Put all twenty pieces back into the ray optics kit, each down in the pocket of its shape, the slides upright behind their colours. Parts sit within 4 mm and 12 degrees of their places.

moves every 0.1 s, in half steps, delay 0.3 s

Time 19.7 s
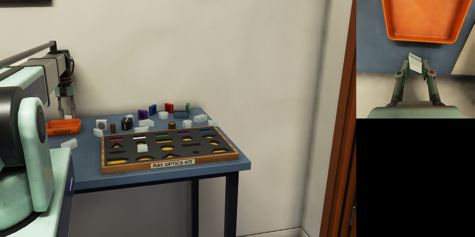C519 R386609579500600500405500469028e391551555

R530444488500494500500
R561434473500488500500
R592440459500482500500
R615454449500478500500
R628468444500474500500
R633482441498474499500
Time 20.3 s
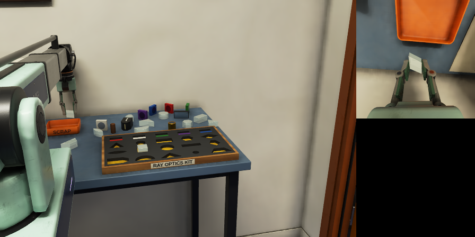C519 R390602578500600500406500466028e395545553

R635490442498472499500
R638494441498474499500
R638498441500472500500
R638498441500472500500
R638500441500472500500
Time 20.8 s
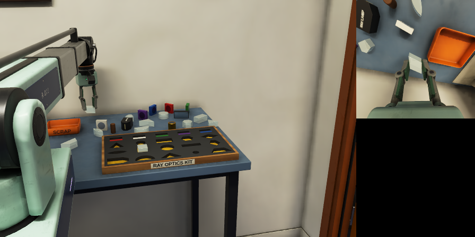C519 R415596567500600500413500451028e416539543

R638500441501474498500
R638500441501474498500
R636500440501474498500
R636500440498472499500
R638500441498472499500
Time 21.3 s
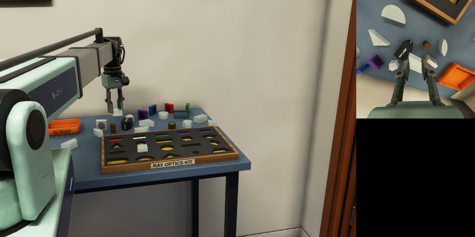C519 R442595556499600500424500435028e441539531

R638500441498472499500
R638500441500474500500
R638502441501474498500
R639502439501474498500
R639504439501472498500
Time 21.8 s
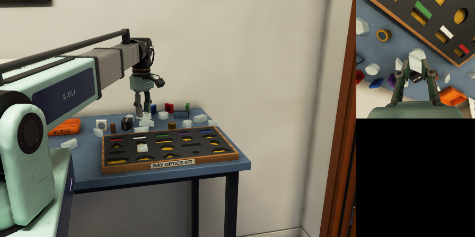C519 R470596545500600500437500422028e464539520

R636504440500472500500
R636504440500472500500
R638506441498474499500
R630508444499476497500
R614512451499478497500
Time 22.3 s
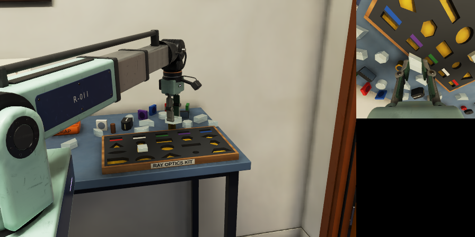C519 R497596533500600500453500412028e488539510

R587518461501482498500
R555524475
R529524488
R510520496
R503514499
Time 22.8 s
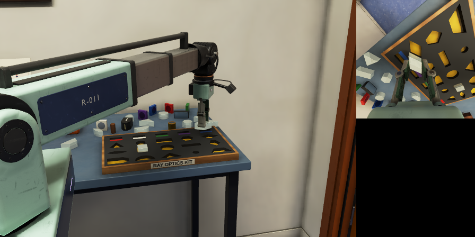C519 R521598523500600500468500405028e509541501

hold
hold
hold
hold
R500504500500498500500
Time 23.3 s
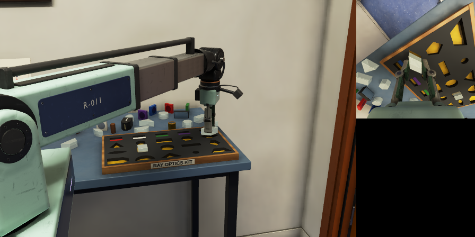C519 R525602522500600500470500405028e512544500

R500508500
R502514501
R502518501
R500520500
R500522500
hold
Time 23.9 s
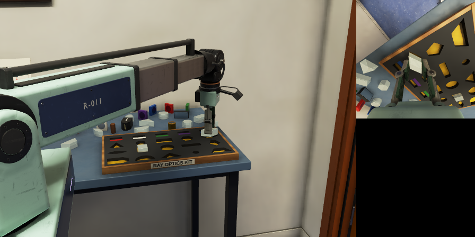C519 R525603522500600500471500404028e512545500

hold
hold
hold
R500502500500500500511
hold
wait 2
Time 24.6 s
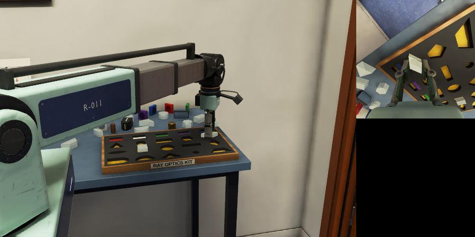C519 R525606522500600500471500404028e512548500

hold
hold
R500484500
R499460502
R503440520500504500500
R505434552500508500500
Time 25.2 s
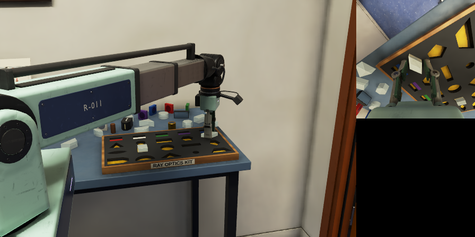C519 R525606522500600500471500404040e512548500

R511444591500516500500
R514466620500522500500
R519486637500524500512
R519498641500524500500
R514510626500522500500
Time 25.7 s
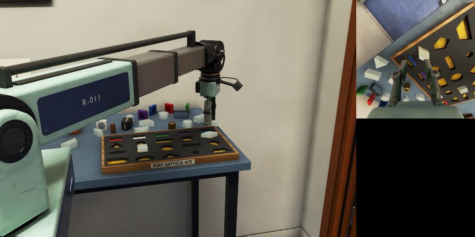C519 R526596530500600500466500406040e513540506

R512522600500518500500
R508530566500512500500
R505528536
R500522515
hold
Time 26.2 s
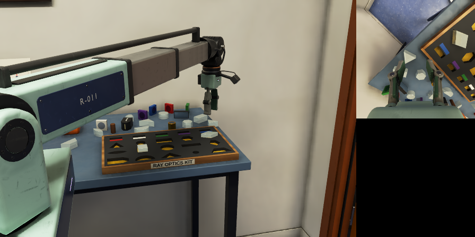C519 R529597555500600500452500412052e517539531

hold
hold
hold
R500518500
R499536502
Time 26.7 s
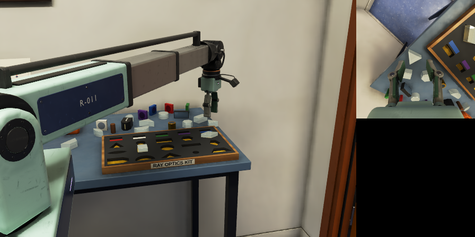C519 R529600558500600500451500413052e518543536

R499548502
R499546502
R500536500
R500524500
R500514500
hold
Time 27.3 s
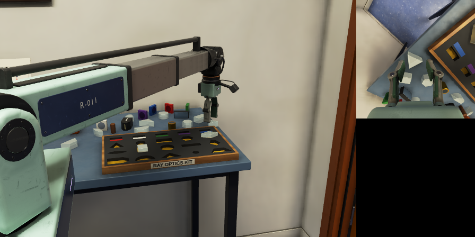C519 R529606558500600500451500413052e517548536

hold
R500500500500500500460
R500500500500500500460
R500500500500500500460
R500500500500500500460
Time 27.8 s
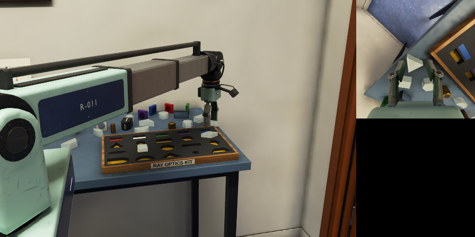C519 R529609558500600500451500413052e517551536

R500500500500500500490
R500500500500500500490
R500496500500500500490
R493478495
R483458489500502500500
R456446470500506500500
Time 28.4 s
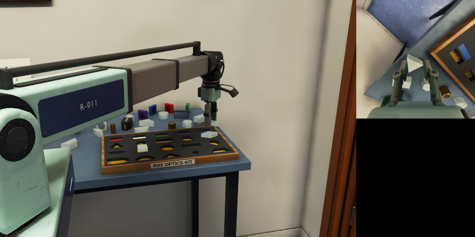C519 R529609558500600500451500413036e517551536

R429448452500508500500
R405460436500510500500
R393470427500512500500
R387480422500512500500
R385486422499514502500
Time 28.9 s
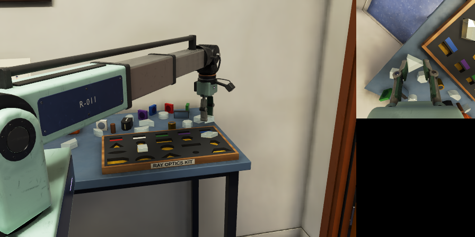C519 R523602554500600500449500414036e512545532

R383492421499514502500
R383494421499514502500
R383498421500512500500
R383498421500512500500
R382500423500512500500
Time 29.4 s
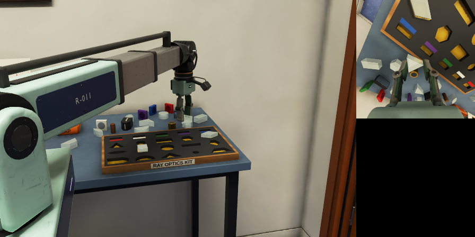C519 R502598539500600500442500419036e492541516

R383500421499514502500
R383500421499514502500
R383502421499514502500
R383502421500512500500
R384504423500512500500
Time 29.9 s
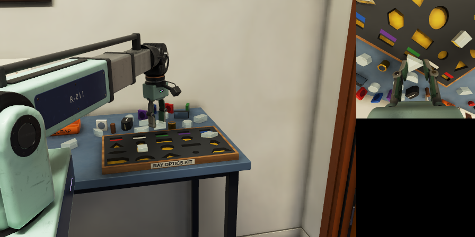C519 R478598523501600500435501424036e471541499

R395504430499512502500
R412508441499510502500
R441514459
R465520475
R485520490
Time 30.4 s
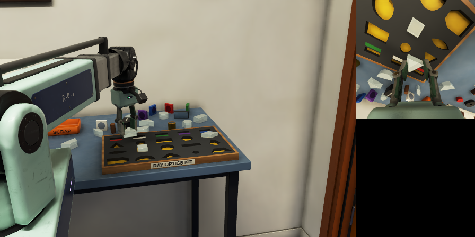C519 R456598508501600500428501430036e451541483

R493516495
R498508499
hold
hold
hold
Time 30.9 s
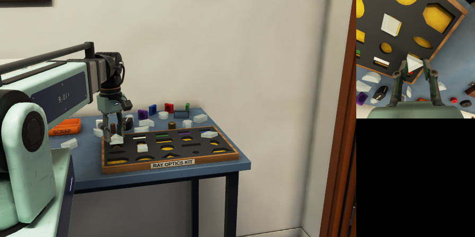C519 R448601502500600500426500432036e445544478

R500504500
R499510502
R499516502
R499520502
R500520500
R500520500
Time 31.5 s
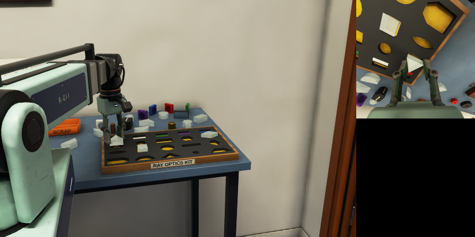C519 R448603502500600500426500432036e445545478

R500514500
hold
hold
hold
R500500500500502500510
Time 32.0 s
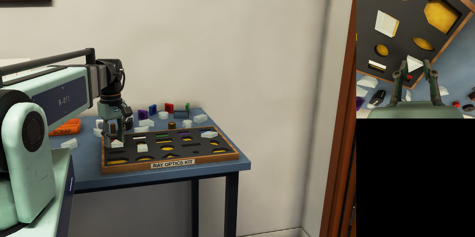C519 R448606503500600500426500432036e445548478

R500500500500502500506
hold
R500500500500500500500
R500496500
R497478507500498500500
R490458520
R470452553500494500500
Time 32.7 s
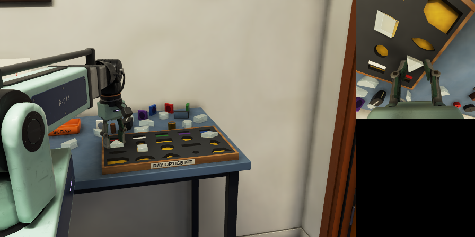C519 R448606503500600500426500433042e445548478

R451460584500490500500
R436474612500486500500
R427486624500486500490
R427494624500486500500
R429500618500486500500
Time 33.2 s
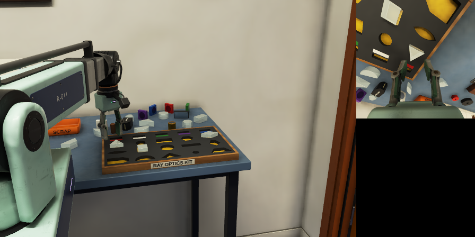C519 R444600509500600500428500431042e442543484

R441504599500488500500
R453506580500490500500
R468508554
R480508533502496501500
R491506518
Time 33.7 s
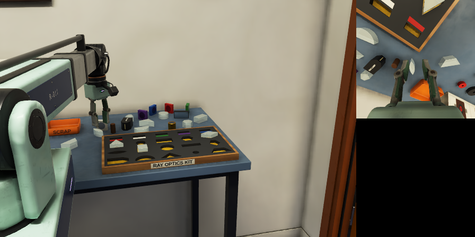C519 R430598532501600500435500424032e430541507

hold
hold
hold
hold
R500518500500502500500
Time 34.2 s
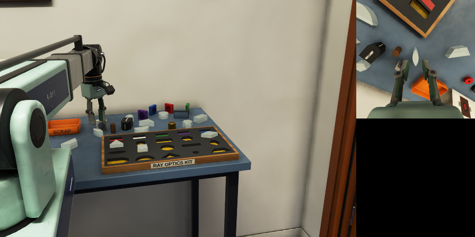C519 R426600540500600500437500422032e426543515

R500538500500504500500
R499550502
R499548502
R500536500
R498524499500502500468
R500512500
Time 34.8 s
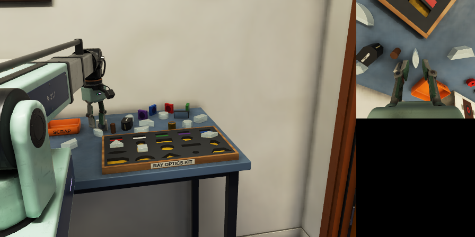C519 R426604540500600500436500423032e426546515

hold
hold
R500502500
hold
R501498498500498500500
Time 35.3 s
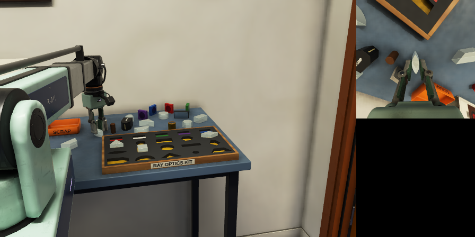C519 R426609540500600500435500424017e426551515

R502478494500496500500
R509454484500490500500
R522440455500476500500
R539440423500460500500
R555456395500446500500
R564470379500436500500
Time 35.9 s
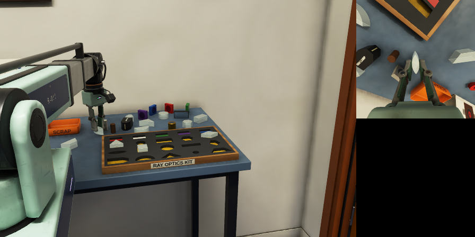C519 R426605539500600500438500422017e426548514

R567484372498432499500
R567494370498430499500
R567498370498430499500
R567502372500430500500
R560504382500438500500
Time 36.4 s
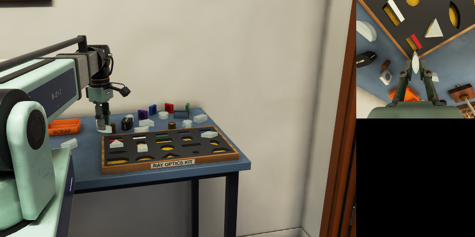C519 R438598517500600500472500404017e435541495

R551508400500446500500
R536514431498462499500
R520520461
R509520482
R502516494501496498500
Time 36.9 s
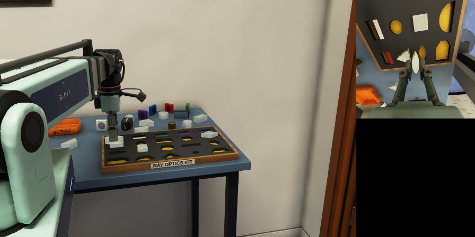C519 R450598494499600500515501401017e446541471

R501510498
hold
R500502500500500500500
hold
hold
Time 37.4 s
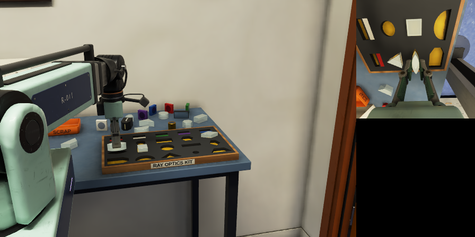C519 R452601491500600500521500402017e447544466

R500504500
R498510499
R498516499
R498518499
R500520500
R500520500
hold
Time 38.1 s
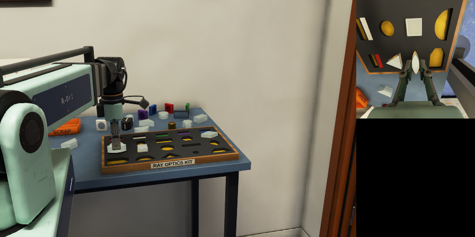C519 R451603491500600500521500402017e447545466

R500508500
hold
hold
R500502500500500500511
hold
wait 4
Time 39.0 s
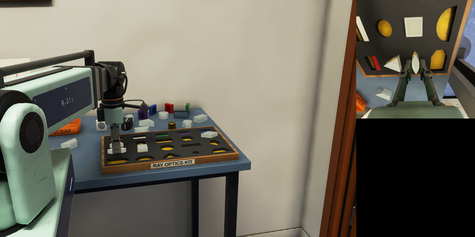C519 R451606491500600500521500402017e447548466

hold
hold
R499488502
R499466502
R489446506500494500500
R470432516500484500500
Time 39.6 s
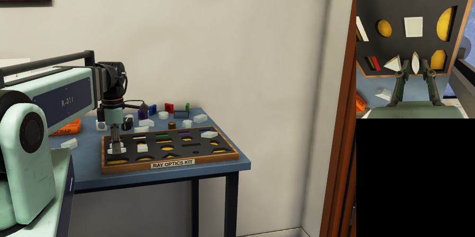C519 R451606491500600500521500402028e447548466

R442440531500470500500
R418460545500456500500
R400480555500446500512
R390492559500440500500
R386498560499438502500
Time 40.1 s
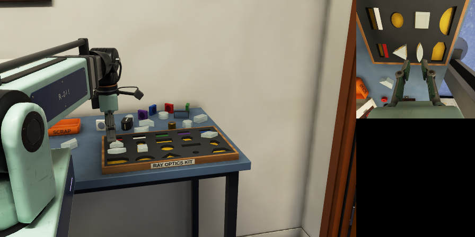C519 R446596494500600500531500405028e444540468

R385500562499438502500
R387502561499440502500
R393504558500442500500
R410512548500452500500
R432524535502464501500
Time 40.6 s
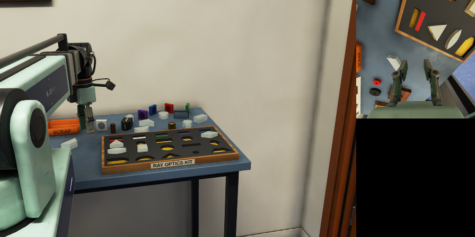C519 R424594505500600500566500425040e427538479

R459530522501478503500
R478528511
R491520505
R497512501500498500500
hold
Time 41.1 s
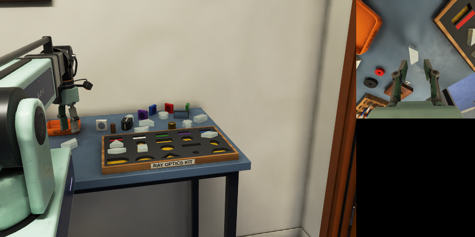C519 R409598513500600500584500446040e413540488

hold
R500500500
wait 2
R502518501
R502538501
R502548501
R502548501
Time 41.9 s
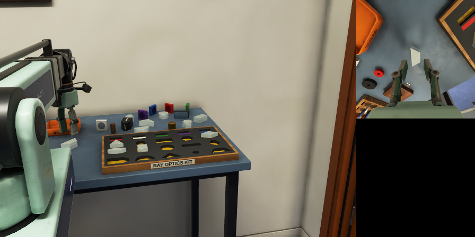C519 R409600513500600500585500447040e412543489

R500536500
R500524500500500500460
hold
R500506500
hold
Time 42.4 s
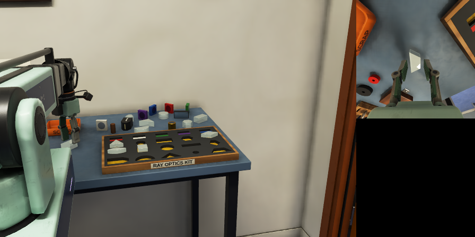C519 R409608513500600500585500447040e412549489

R500502500
hold
R502498501500502500500
R509482499500508500500
R520462497500518500500
R542452491500540500500
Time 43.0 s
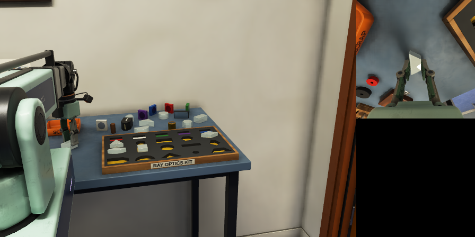C519 R409609514500600500585500447025e412550489

R565454487500562500500
R586464485500580500500
R597474483500588500500
R602482483500594500500
R603486481500594500500
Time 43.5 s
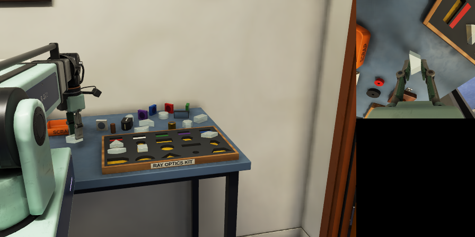C519 R416602512500600500570500429025e417545488

R603488481500596500500
R603490481499596497500
R603494481499596497500
R603496481499596497500
R603496481500596500500
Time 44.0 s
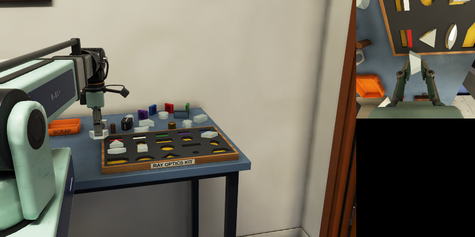C519 R436598509499600500514500401025e434542484

R604496483500596500500
R604498483500596500500
R604498483500596500500
R603498481500596500500
R603498481501596498500
